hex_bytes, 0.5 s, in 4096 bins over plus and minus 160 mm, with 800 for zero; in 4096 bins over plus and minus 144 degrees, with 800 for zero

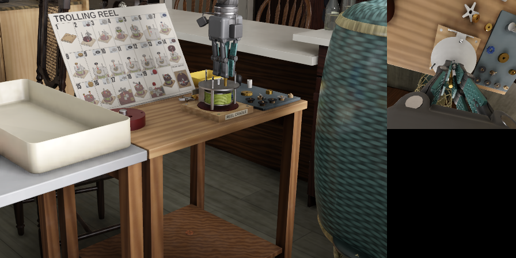R 87 348 1514, -1 100 1, 72 0 69, 12. Camera 473, 0 33 95, 100 -1 0

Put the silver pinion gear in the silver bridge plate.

803802849800800800EF8
